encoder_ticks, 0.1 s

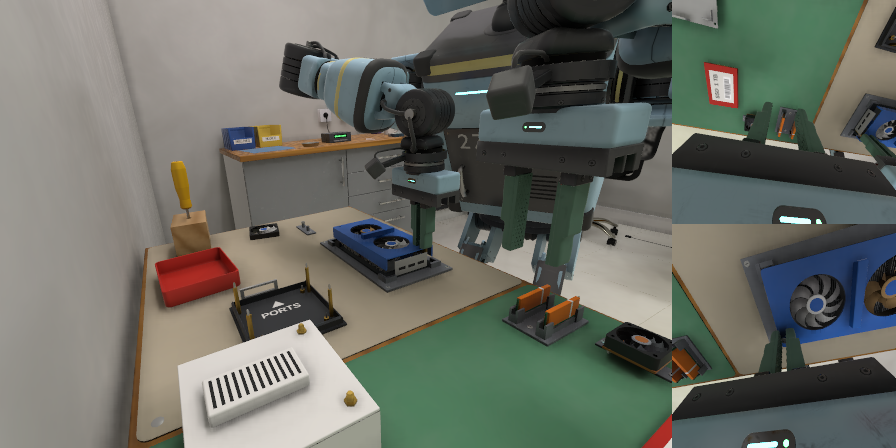R joints 130 16 -109 108 96 -72 110, 425 -21 56, 0 0 -100, -35 -94 0, 8. L joints 120 32 -82 84 -90 98 -148, 578 176 146, 0 -1 -100, -35 -94 1, 33. Torso joints 375. Base. Camera 912 239 274, -69 -65 -32, -67 74 -6
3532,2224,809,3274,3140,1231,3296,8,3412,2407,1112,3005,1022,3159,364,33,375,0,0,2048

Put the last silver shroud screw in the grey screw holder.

3534,2225,811,3275,3142,1229,3296,0,3412,2407,1112,3005,1022,3159,364,33,375,0,0,2048
